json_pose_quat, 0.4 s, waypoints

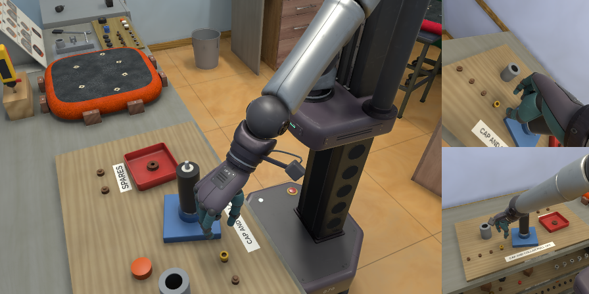R 452 345 895, 2 0 -100, 95 31 2, 22, tips 15 21 124, 15 72 125, 6 43 74, -10 40 66, -22 39 60. Camera 596 759 1478, -25 -72 -65, -94 34 0
{"arm": {"position": [0.452, 0.345, 0.895], "rotation": [0.008, 0.585, 0.811, 0.009], "gripper": 0.022, "thumb": [0.015, 0.021, 0.124], "index": [0.015, 0.072, 0.125], "middle": [0.006, 0.043, 0.074], "ring": [-0.010, 0.040, 0.066], "little": [-0.022, 0.039, 0.060]}}

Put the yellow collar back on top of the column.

{"arm": {"position": [0.449, 0.356, 0.852], "rotation": [0.007, 0.578, 0.816, 0.011], "gripper": 0.011, "thumb": [0.015, 0.026, 0.124], "index": [0.015, 0.067, 0.125], "middle": [0.006, 0.043, 0.073], "little": [-0.021, 0.039, 0.060]}}
